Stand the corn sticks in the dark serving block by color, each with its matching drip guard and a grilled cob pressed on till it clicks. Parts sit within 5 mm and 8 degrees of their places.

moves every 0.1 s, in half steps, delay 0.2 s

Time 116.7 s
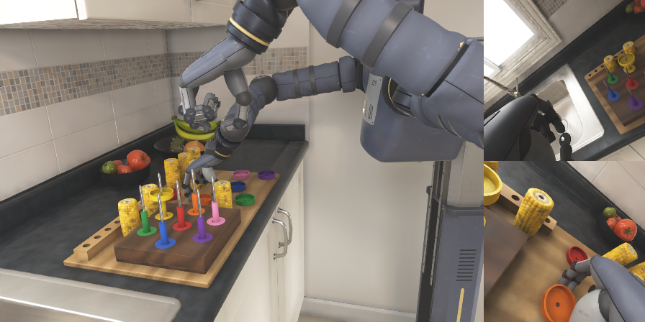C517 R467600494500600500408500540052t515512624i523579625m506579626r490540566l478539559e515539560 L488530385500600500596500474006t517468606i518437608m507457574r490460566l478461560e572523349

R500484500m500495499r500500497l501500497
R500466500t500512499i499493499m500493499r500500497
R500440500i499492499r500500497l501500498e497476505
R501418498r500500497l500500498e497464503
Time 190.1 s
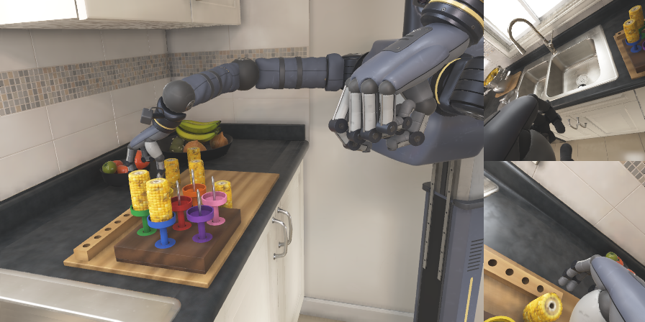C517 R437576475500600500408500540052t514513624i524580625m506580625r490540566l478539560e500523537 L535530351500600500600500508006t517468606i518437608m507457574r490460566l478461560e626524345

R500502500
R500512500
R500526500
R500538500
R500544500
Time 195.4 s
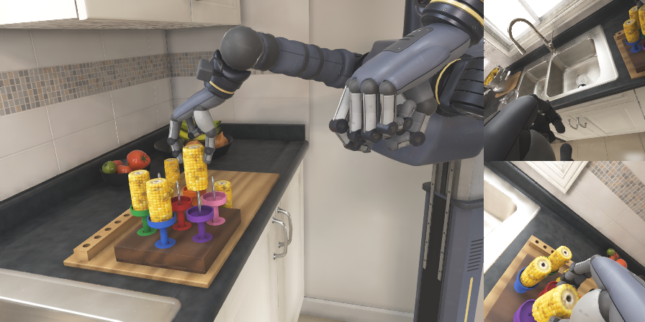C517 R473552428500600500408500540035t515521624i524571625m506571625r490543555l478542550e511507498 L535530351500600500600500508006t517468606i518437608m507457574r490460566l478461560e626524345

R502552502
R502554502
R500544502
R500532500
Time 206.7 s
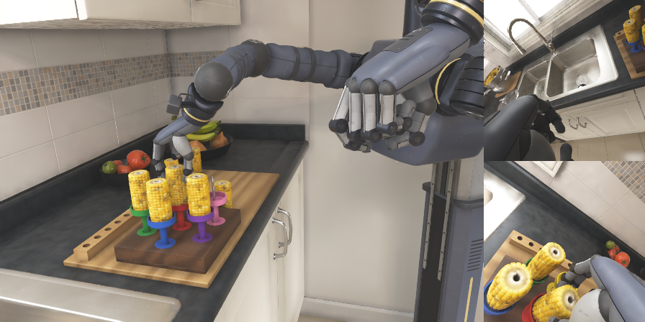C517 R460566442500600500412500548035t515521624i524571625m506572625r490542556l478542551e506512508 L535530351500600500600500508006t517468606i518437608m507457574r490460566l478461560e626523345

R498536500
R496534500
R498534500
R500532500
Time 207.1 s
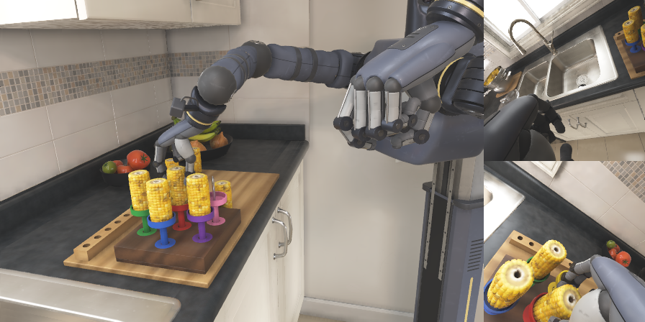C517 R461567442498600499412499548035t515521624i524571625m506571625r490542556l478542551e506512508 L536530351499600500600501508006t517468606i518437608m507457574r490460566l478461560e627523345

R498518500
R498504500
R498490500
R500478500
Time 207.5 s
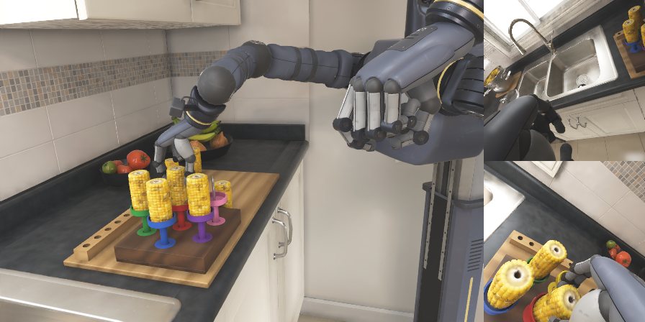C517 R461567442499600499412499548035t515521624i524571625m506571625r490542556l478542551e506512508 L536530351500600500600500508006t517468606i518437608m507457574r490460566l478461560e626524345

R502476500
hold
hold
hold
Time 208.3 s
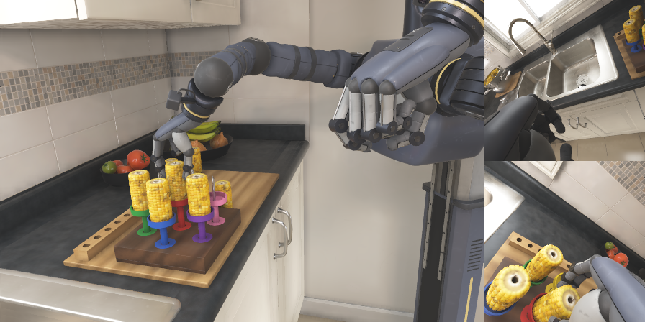C517 R460564442500600500412500548035t515521624i524571625m506571625r490542556l478542551e506510508 L534530351500600500600500508006t517468606i518437608m507457574r490460566l478461560e626523345

Rt500498500i500502500m500502500r500499500
Rt500497500i500503500m500503500
Rt500497500i500504500m500504500
R500498500t500495500i500506500m500507500r500499502l501498504
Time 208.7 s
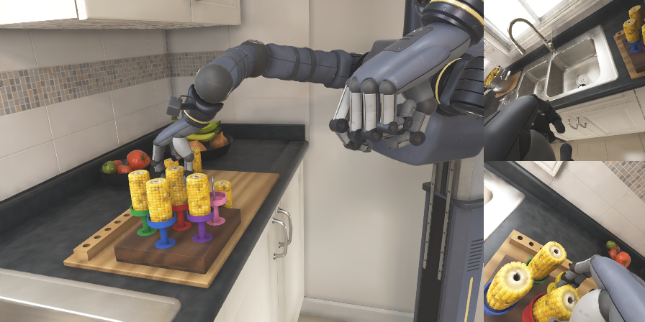C517 R460566443500600500412500548040t515518624i524573625m506573625r490542556l478542551e506511508 L535530351500600500600500508006t517468606i518437608m507457574r490460566l478461560e626523345

R500484500r500499506l500499503
R502466500t500498500m500503500l501498506
R502440502i500502500l500499503
R497424510r500500502l500500502
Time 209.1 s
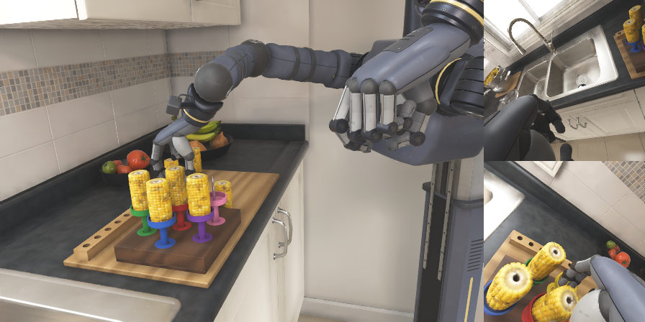C517 R460564442500600500412500548051t515513624i524579625m506580625r491540560l478540554e506510508 L535530351500600500600500508006t517468606i518437608m507457574r490460566l478461560e626524345

R491434540500498500500r500500502l500500502
R485460569500496500500
R480496591500496500500r500500502
R477522599500496500500r500500502l500500502
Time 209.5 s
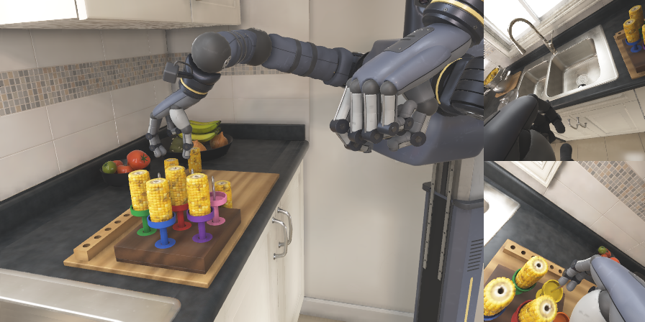C517 R459550448500600500412500547052t515513624i524580625m506580625r490540563l478540557e506502516 L535531351500600500600500508006t517468606i518437608m507457574r490460566l478461560e626524345

R477536599500494500500
R480536595500494500500
R480534595500494500500
R480534595500494498500
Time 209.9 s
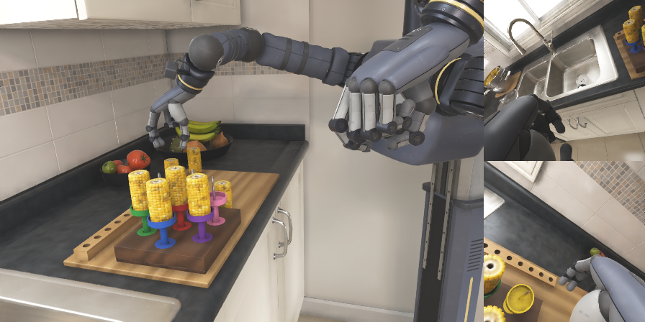C517 R455554467499600500410500544052t515513624i524580625m506580625r490540565l478539559e503503533 L534530351500600500600500508006t517468606i518437608m507457574r490460566l478461560e626524345

R480534597500492498500
R480534597500492500500
R480534597500494500500
R480534597500494500500
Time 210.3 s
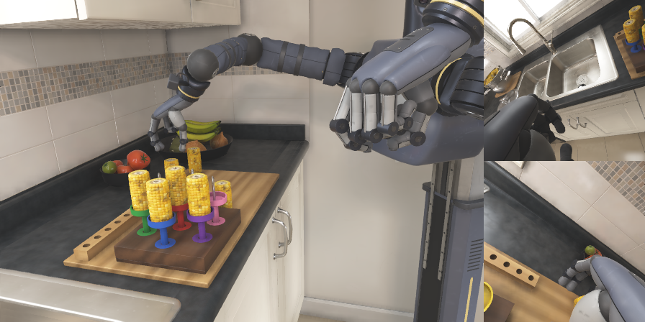C517 R450562491500600500408500538052t515513624i524580625m506580625r490540565l478540560e505509558 L535530351500600500600500508006t517468606i518437608m507457574r490460566l478461560e626524345

R480534597502494500500
R480534595502496500500
R480532589500496500500
R483528581
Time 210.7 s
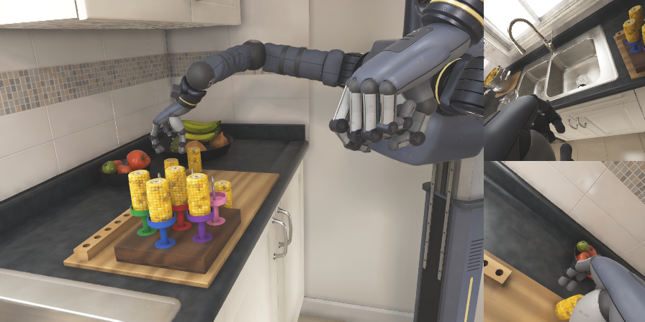C517 R446569509500600500406500534052t515513624i524580625m506580625r490540565l478540560e509512571 L535530351500600500600500508006t517468606i518437608m507457574r490460566l478461560e626524345

R488522563500498500500
R491514542
R495506518
hold
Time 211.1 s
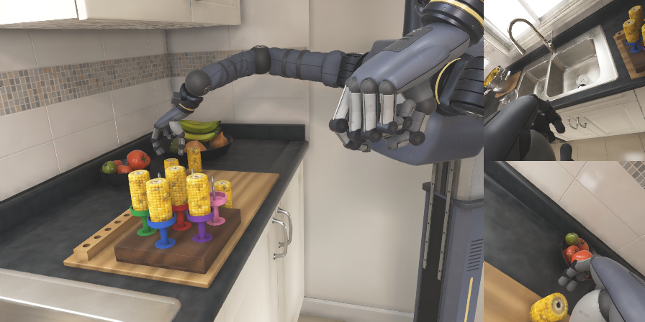C517 R442576528500600500405500532052t515513624i524580625m506580625r490540565l478540560e516517584 L535530351500600500600500508006t517468606i518437608m507457574r490460566l478461560e626524345

hold
hold
R500512500
R500528500
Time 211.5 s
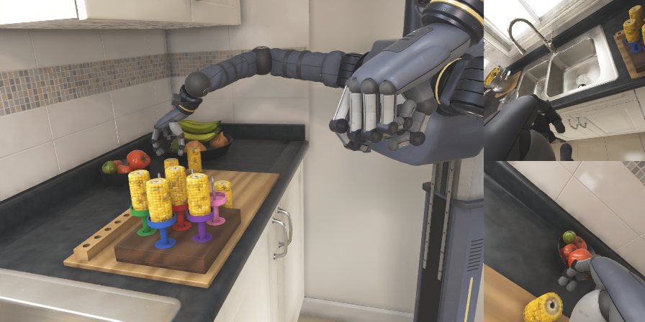C517 R441576529500600500405500532052t515513624i524580625m506580625r490540565l478540560e516517584 L535530351500600500600500508006t517468606i518437608m507457574r490460566l478461560e626524345

R500540500
R500544498
R500538498
R500530500
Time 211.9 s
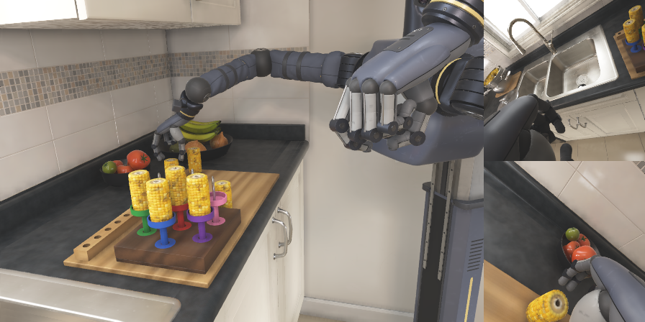C517 R441581529500600500405500532052t515513624i524580625m506580625r490540565l478540560e516519584 L535530351500600500600500508006t517468606i518437608m507457574r490460566l478461560e626524345

hold
R502504502
hold
R500500500t500505500i500495500m500495500
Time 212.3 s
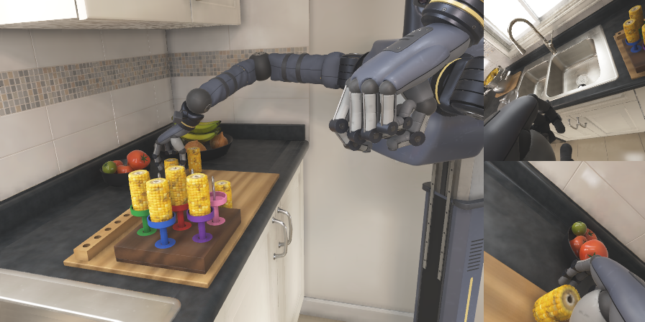C517 R441588529500600500405500532052t515513624i524580625m506580625r490540565l478540560e515522583 L535530351500600500600500508006t517468606i518437608m507457574r490460566l478461560e626524345

hold
Rt500505500m500495500
Rt500504500i500496500m500495500
Ri500496500m500495500
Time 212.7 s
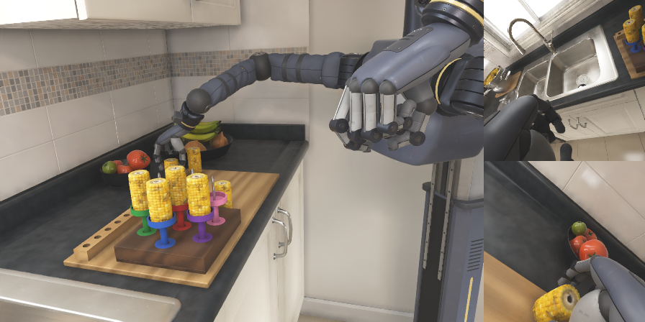C517 R441588529500600500405500532044t515517624i524576625m506576625r490540565l478540560e515522583 L535530351500600500600500508006t517468606i518437608m507457574r490460566l478461560e626524345

Rt500503500m500495500
Rt500499500i500496500m500500499
Rt500499500
Rt500505499i499500500m500497499
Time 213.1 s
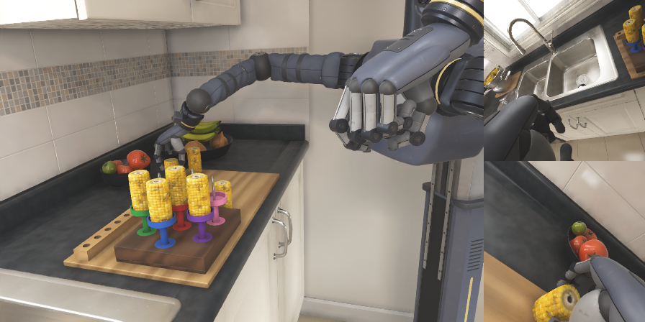C517 R441588529500600500405500532039t515518624i524573625m506572626r490540565l478540560e515522583 L535530351500600500600500508006t517468606i518437608m507457574r490460566l478461560e626524345

Rt501517497i499495499m500491498r500500498l501500498
Rt502527494i498490498m500487497r500500497
Rt502525494l501500497
R500492500t502525494i499489498m500486496r500500497
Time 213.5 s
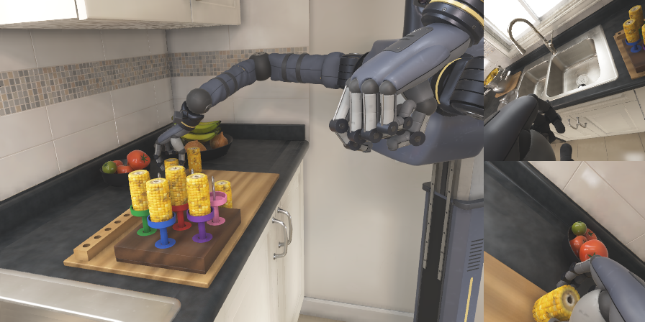C517 R441588529500600500405500532037t515520624i524572625m506572625r490541564l479540559e515522583 L535530351500600500600500508006t517468606i518437608m507457574r490460566l478461560e626524345

R500478500r499500497l500500498
R501460484t501519496i499491498m499488497l500500498
R505450456m499489496r500500497l500501498
R507446430t501521495m499488496l501501498
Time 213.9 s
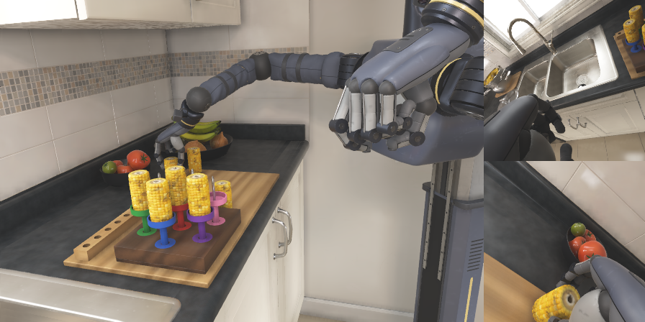C517 R441586529500600500405500532035t515521624i524571625m507571625r490540561l479540556e515521583 L534530351500600500600500508006t517468606i518437608m507457574r490460566l478461560e626524345

R508450412t501524493i499489497m500487495r500501497l500501498e472472446
R508454406t502527492i499488497m500486495l500501498e470470436
R510456406t502529492m500485495l500500498
R510454406t502528492i498488497r500501499l500501498
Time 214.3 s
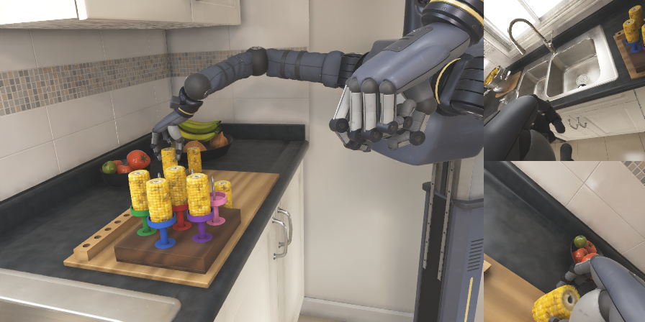C517 R443574513500600500405500532035t515520624i524570625m506571625r490541558l479541553e509515571 L535530351500600500600500508006t517468606i518437608m507457574r490460566l478461560e626524345

R510452406
R510454408
R510454406r499501499
R508456406
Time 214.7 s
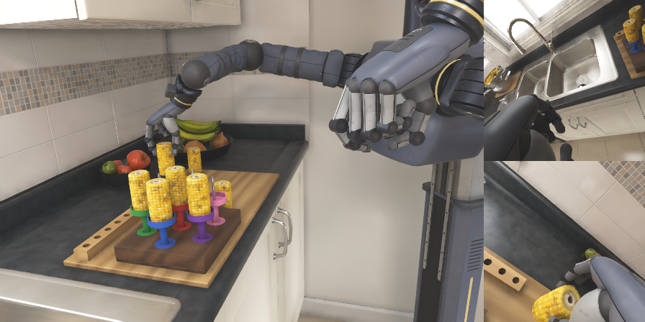C517 R445564492500600500405500532035t515520624i524570625m506571625r490542557l478542551e504509555 L535530351500600500600500508006t517468606i518437608m507457574r490460566l478461560e626524345

R508454408
R510456412500498502500
R510458414
R507466430
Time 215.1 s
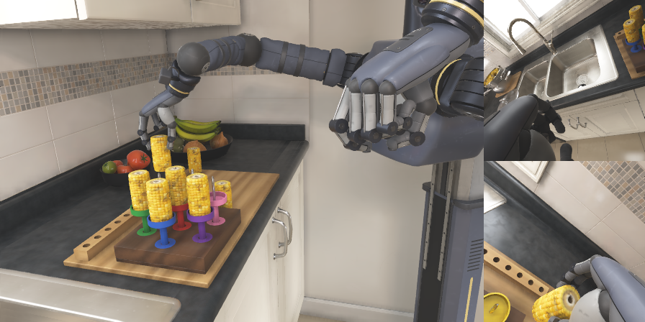C517 R447554471500600500405500532035t515521624i524570625m506571625r489543556l478542551e503505536 L535530351500600500600500508006t517468606i518437608m507457574r490460566l478461560e626524345

R505476452
R504486472
R501492490
hold
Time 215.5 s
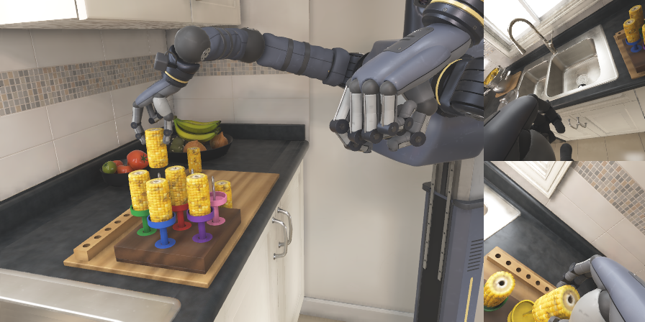C517 R448548458500600500405500531035t515521624i524570625m506571625r489543556l478542551e504503526 L535531351500600500600500508006t517468606i518437608m507457574r490460566l478461560e626524345

hold
hold
R500512502
R498522502
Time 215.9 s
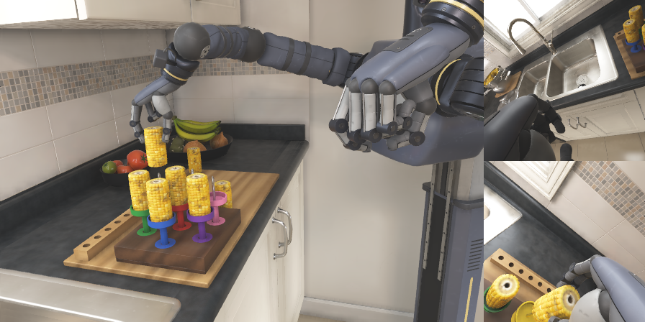C517 R448547457500600500405500531035t515521624i524570625m506571625r489543556l478542551e504503524 L535530351500600500600500508006t517468606i518437608m507457574r490460566l478461560e626524345

R498526502
R500528502
R500538502
R500546500
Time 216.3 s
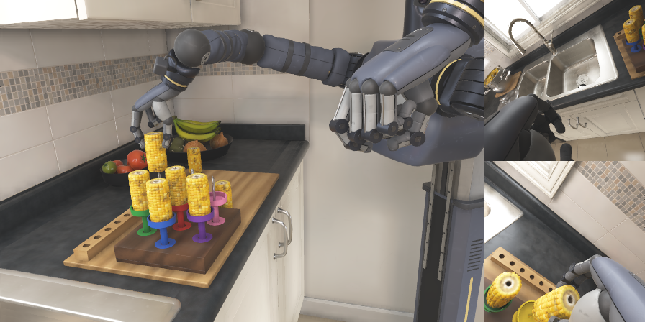C517 R448552457499600500405499531035t515521624i524570625m506571625r489543556l478542551e503505525 L535530351500600500600500508006t517468606i518437608m507457574r490460566l478461560e626524345

R500552500
R502554500
R502546500
R500534500
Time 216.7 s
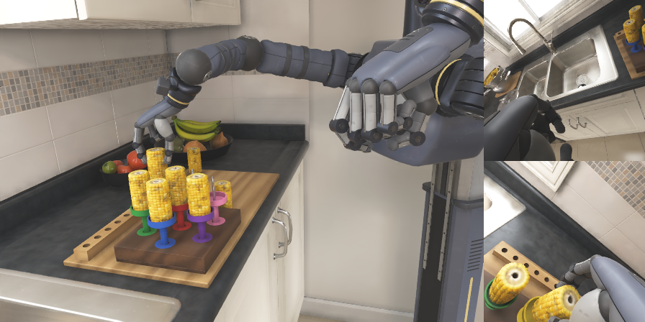C517 R448561457500600500405500531035t515521624i524570625m506571625r489543556l478542551e502509525 L535530351500600500600500508006t517468606i518437608m507457574r490460566l478461560e626524345

R502530500
R502538500
R498538500
hold
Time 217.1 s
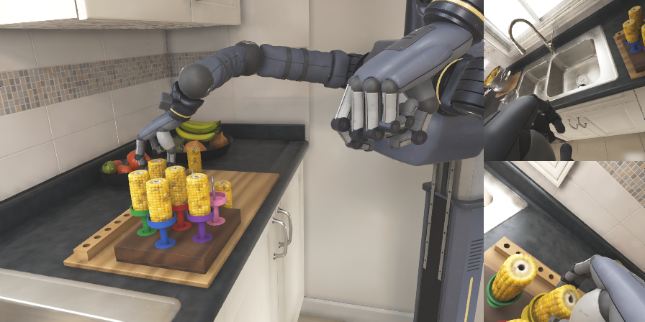C517 R448566457498600499405499531035t515521624i524570625m506571625r489543556l478542551e502512525 L535530351500600500600500508006t517468606i518437608m507457574r490460566l478461560e626524345

hold
R498534502
R498520502
R498506502
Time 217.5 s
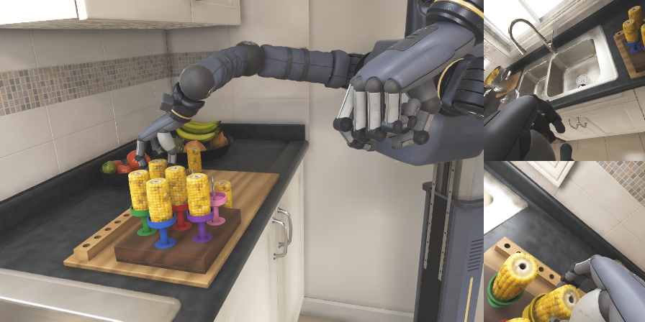C517 R448567457498600499405498531035t515520624i524570625m506571625r489543556l478542551e502513525 L536530351500600500600501508006t517468606i518437608m507457574r490460566l478461560e626524345

R498492500
R500480500
R502478500
hold
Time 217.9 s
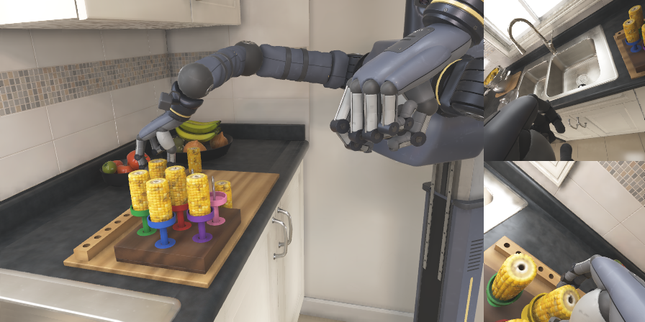C517 R448566457500600500405500531035t515520624i524570625m506571625r489543556l478542551e502512525 L535531351500600500600500508006t517468606i518437608m507457574r490460566l478461560e626524345

hold
hold
R498502500
R498508500
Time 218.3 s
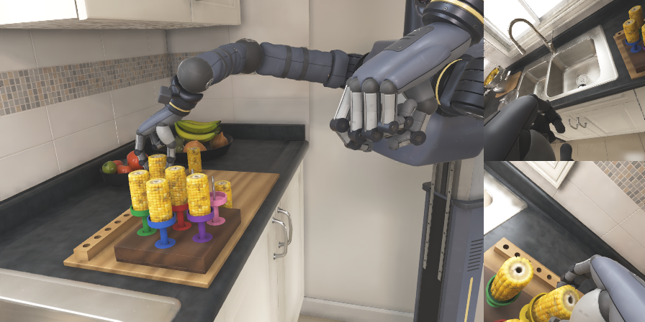C517 R448563457499600500405499531035t515520624i524570625m506571625r489543556l478542551e502510525 L535530351500600500600500508006t517468606i518437608m507457574r490460566l478461560e626524345

R498512498t502522495i499491498m500489496
R500510498t501507499i500497499m500496499
R500506500t500499500i500501500m500501500
R500504502t500498500i500502500m500502500
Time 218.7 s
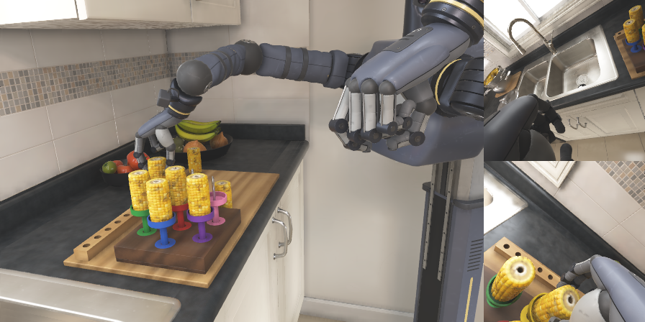C517 R448565457500600500405500531035t515520624i524570625m506571625r489543556l478542551e502512524 L535530351500600500600500508006t517468606i518437608m507457574r490460566l478461560e626524345

Rt500497500i500503500m500503500
Rt500497500i500504500m500504500
R500498500t500494500i500507500m500507500r500500503l500498504
R500486500t500496500r500499504l500499503
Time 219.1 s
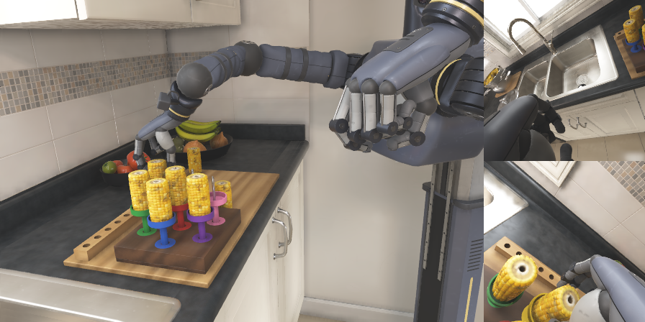C517 R448566457499600500405499531042t515517624i524573625m506574625r489543556l478542551e502512525 L535530351500600500600500508006t517468606i518437608m507457574r490460566l478461560e626524345

R500468500t500498500r500498507l501498506
R501442508r500499504l500500503
R503428520500502500500i500501500r500501504l500500503
R505448552r500500502l500500502
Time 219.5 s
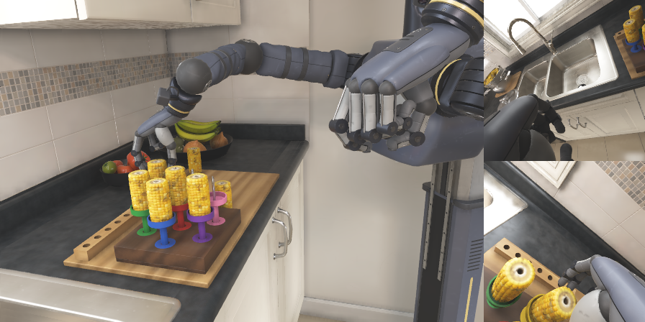C517 R448561457500600500405500531052t515513624i524579625m506580625r490541562l478540556e502508525 L535530351500600500600500508006t517468606i518437608m507457574r490460566l478461560e626524345

R507480583500504500500r500500502
R505508599
R505522601500504498500r500499501l501500501
R507526599500506498500
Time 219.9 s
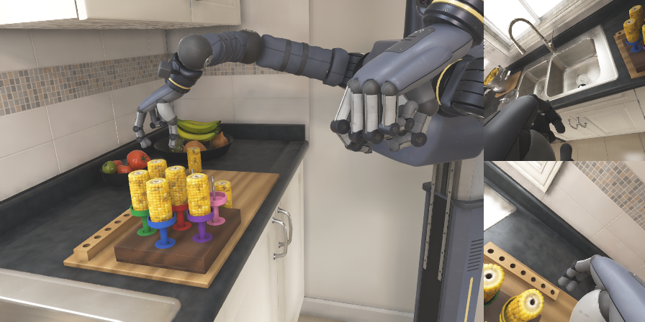C517 R449552467499600500406499533052t515513624i524580625m506580625r490541564l478540558e503504535 L535531351500600500600500508006t517468606i518437608m507457574r490460566l478461560e626524345

R510526595500506500500r500499501
R510528595500506500500l500499501
R507528599500506498500
R505526601500506498500
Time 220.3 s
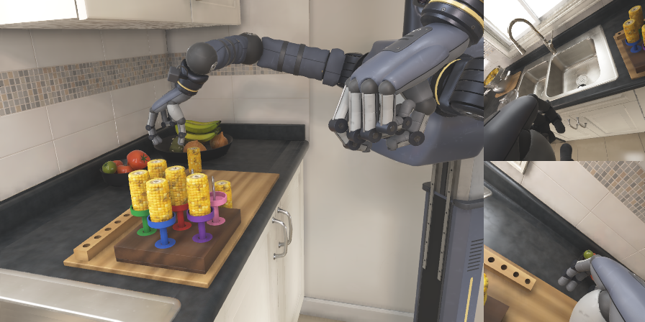C517 R451558492499600500407499537052t515513624i524580625m506580625r490540566l479540559e506507560 L535530351500600500600500508006t517468606i518437608m507457574r490460566l478461560e626524345

R505526599500506500500l501500500
R508528597500506500500
R510526597502506500500
R508526597502504500500
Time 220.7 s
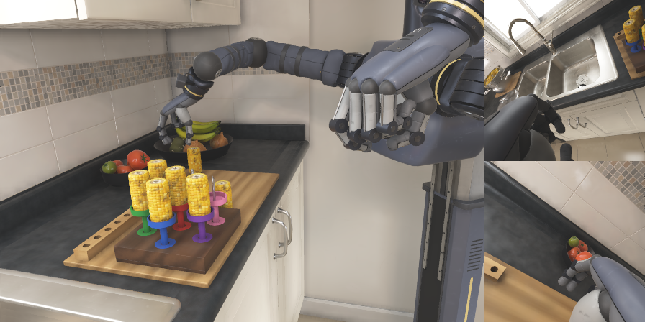C517 R452564514500600499409500541052t515513624i524580625m506580625r490540566l479539560e513512578 L535530351500600500600500508006t517468606i518437608m507457574r490460566l478461560e626524345

R508528597500504498500e548512563
R507528599500506498500e550512559
R508524597500506500500
R508524591
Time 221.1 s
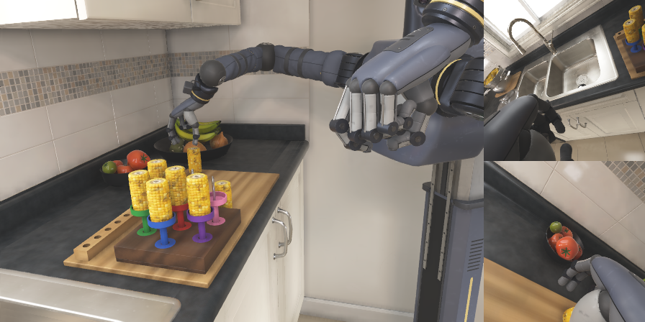C517 R454570533500600500410500544052t515513624i524580625m506580625r490540566l479539560e521515589 L535530351500600500600500508006t517468606i518437608m507457574r490460566l478461560e626524345

R507522583500502500500
R504518562
R503512540500502500500
R501504518
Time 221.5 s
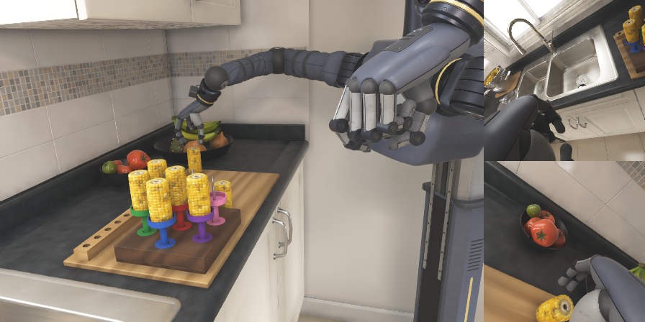C517 R455575553500600499412500547052t515513624i524580625m506580625r490540566l479539560e532519601 L535530351500600500600500508006t517468606i518437608m507457574r490460566l478461560e626524345

R500500504
hold
hold
R498512500
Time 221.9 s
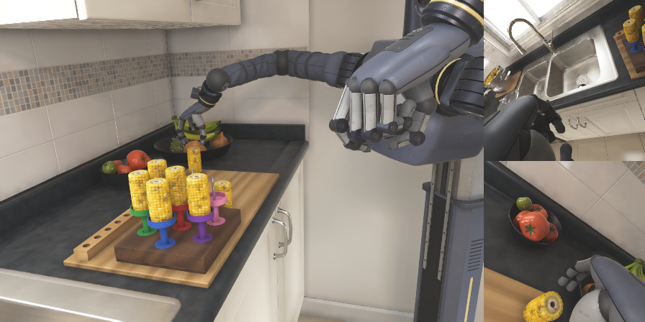C517 R455576558500600499412500548052t515513624i524580625m506580625r490540566l479539560e536521603 L535530351500600500600500508006t517468606i518437608m507457574r490460566l478461560e626524345

R496526500
R498538500
R500544498502500500500
R500538500
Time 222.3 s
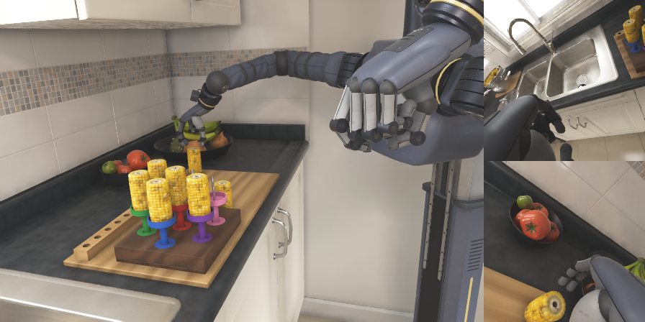C517 R455579558500600499412500548052t515513624i524580625m506580625r490540566l479539560e535521603 L535530351500600500600500508006t517468606i518437608m507457574r490460566l478461560e626524345

R500530500
R500516500
hold
hold
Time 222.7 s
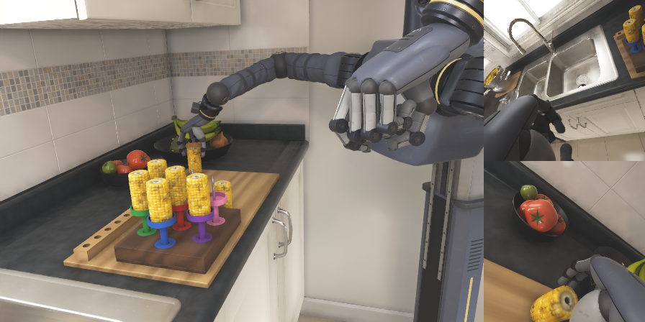C517 R455588558500600500412500548052t515513624i524580625m506580625r490540566l479539560e534523602 L535530351500600500600500508006t517468606i518437608m507457574r490460566l478461560e626524345

Rt500505500i500496500m500496500
Ri500495500m500495500
Rt500505500m500495500
Rt500504500i500496500m500495500
Rt500504500i500496500m500495500
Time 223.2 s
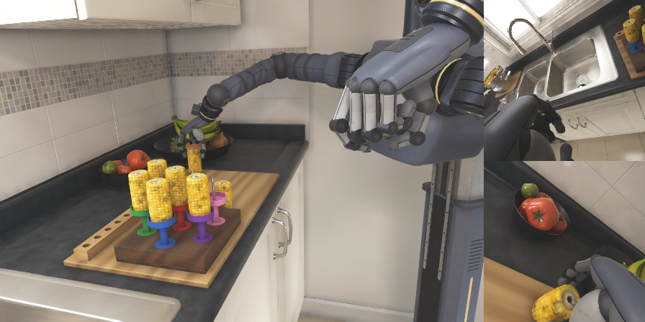C517 R455588558500600500412500548044t515517624i524576625m506576625r490540566l479539560e534523602 L535530351500600500600500508006t517468606i518437608m507457574r490460566l478461560e626524345

Rt500504500i500496500m500495500
Rt500499500i499496500m500499500
Rt501510498m500495498r500500499l500500499
Rt502521495i499492498m500491496r500500497l500500497
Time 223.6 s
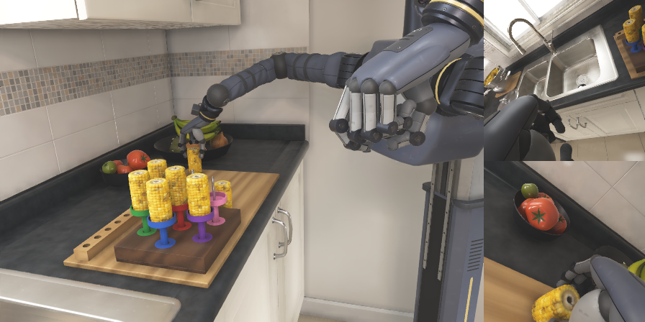C517 R455588558500600500412500548039t515518625i524572625m506572626r490540566l479539560e534523602 L535530351500600500600500508006t517468606i518437608m507457574r490460566l478461560e626524345

Rt503530491i499488497m500487495
R500496500t502528492r500500497l501501497
R500482498t502528492i498486497m500486496r500500497l501501498
R503468492l501501498
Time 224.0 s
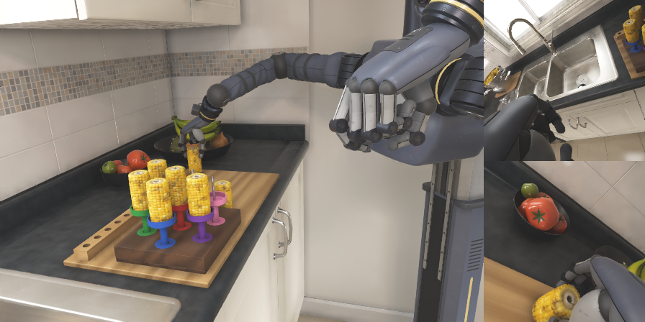C517 R455588558500600500412500548035t515521624i524572625m506572625r490540563l479539557e534523602 L535530351500600500600500508006t517468606i518437608m507457574r490460566l478461560e626524345

R508460464r500500497l500500498
R514456435
R518460413r500501497l500500498e460474465
R521466401e453474457
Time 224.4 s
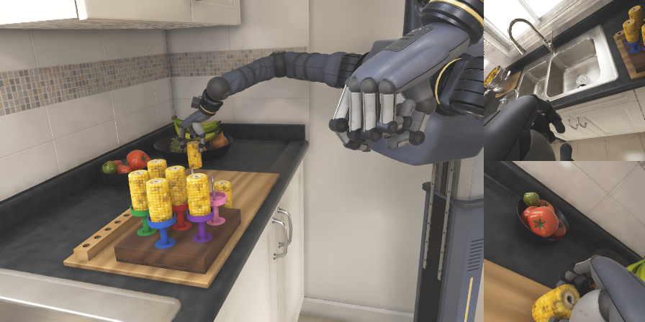C517 R457580551500600500412500548035t515521624i524571625m506571625r490540560l479540554e531521600 L535530351500600500600500508006t517468606i518437608m507457574r490460566l478461560e626524345

R523468399r500501498l500501498e451474451
R523470401e450476443
R523468401e450474435
R521468399r500501499l500501499e452472431
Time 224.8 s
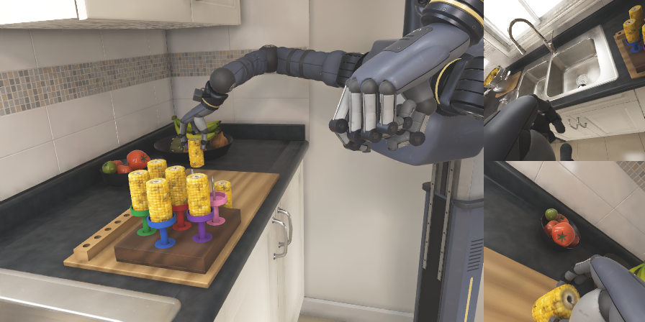C517 R461574532500600500412500548035t515521624i524571625m506571625r490541557l478541552e523517592 L535530351500600500600500508006t517468606i518437608m507457574r490460566l478461560e626523345

R521468399
R523468399
R523468399r500502499
R521468401
